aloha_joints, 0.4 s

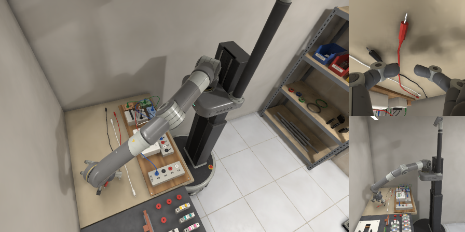R joints -39 87 -39 49 -134 -81 -109, 687 161 898, -12 -42 -90, 86 -50 12, 25, tips 0 -25 158, 30 125 157, 0 23 160, -30 122 160. Torso joints 961. Base. Camera 638 671 1952, -34 -55 -76, -90 41 11
[-0.678, 1.513, -0.689, 0.856, -2.340, -1.412, -1.902, 0.16, 0.000, -0.025, 0.158, 0.030, 0.125, 0.157, 0.000, 0.023, 0.160, -0.030, 0.122, 0.160, 0.961, 0.000, 0.000, 0.000]

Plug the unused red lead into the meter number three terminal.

[-0.683, 1.481, -0.692, 0.889, -2.329, -1.415, -1.875, 0.17, 0.000, -0.026, 0.158, 0.030, 0.125, 0.157, 0.000, 0.024, 0.159, -0.030, 0.125, 0.157, 0.961, 0.000, 0.000, 0.000]
